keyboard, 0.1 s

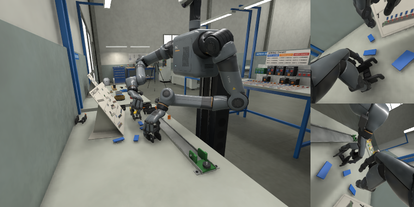R -129 285 826, -26 86 -44, 61 -21 -76, 14, tips 17 25 124, 25 67 125, 6 44 75, -13 40 66. L -27 378 750, 0 100 -1, 76 0 65, 36, tips 17 -9 124, 27 -80 125, 6 -44 75, -13 -40 66. Base. Camera 410, -1 27 96, 100 3 0

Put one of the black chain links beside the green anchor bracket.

R> x1 L> r8 x18 thumb 1 -9 -2 index -1 9 -3
